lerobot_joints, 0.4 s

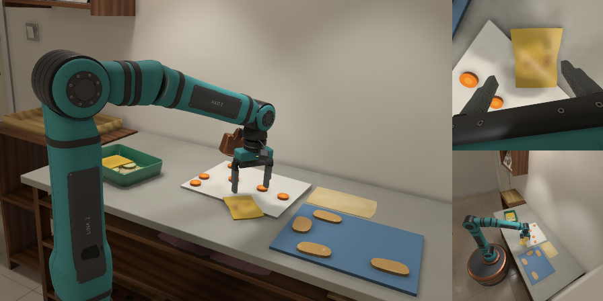R joints 24 -6 115 0 71 -75, 530 -214 81, 0 0 -100, -77 63 0, 101. Camera -574 -574 600, 87 35 -33, 40 -92 7
{"j1.pos": 24.5, "j2.pos": -6.4, "j3.pos": 114.8, "j4.pos": -0.1, "j5.pos": 71.4, "j6.pos": -75.1, "grip.pos": 91}

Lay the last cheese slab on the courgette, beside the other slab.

{"j1.pos": 22.2, "j2.pos": -7.9, "j3.pos": 121.2, "j4.pos": -2.3, "j5.pos": 62.8, "j6.pos": -60.6, "grip.pos": 95}
